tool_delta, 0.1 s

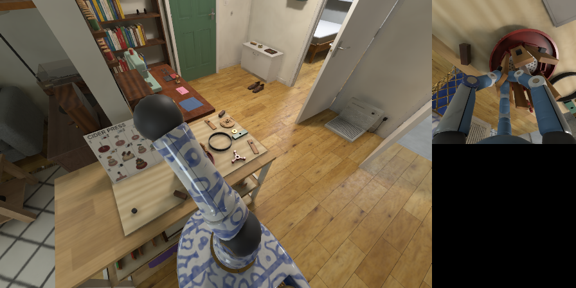R -165 683 495, 0 100 -2, 63 1 78, 10, tips 0 -13 147, 11 7 146, -10 7 146. Base. Camera 855, 0 76 66, 100 0 0

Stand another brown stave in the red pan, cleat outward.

R502505502505498500491t500513493i498492497m503492497 B500500500
